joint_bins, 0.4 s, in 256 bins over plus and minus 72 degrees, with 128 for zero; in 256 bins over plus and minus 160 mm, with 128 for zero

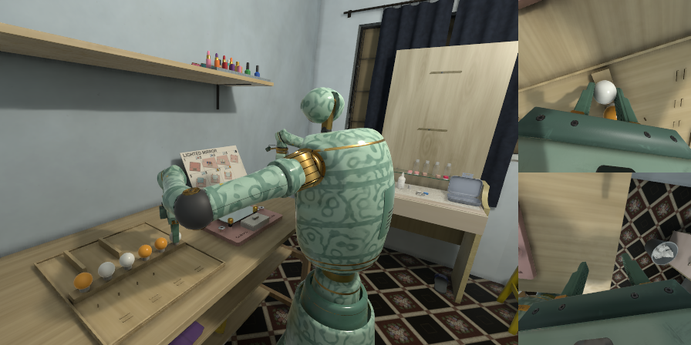R joints 80 62 -58 117 135 -134 82, 457 -305 144, 0 -1 -100, 34 -94 1, 62. L joints 71 71 -63 106 114 -108 -53, 470 400 54, 0 0 -100, -87 50 0, 36. Torso joints 230. Base. Camera -184 871 500, 54 -80 -26, -82 -57 5

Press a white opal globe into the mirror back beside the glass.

128 128 128 128 128 128 128 143 142 126 128 133 145 109 144 61 128 128 128 128
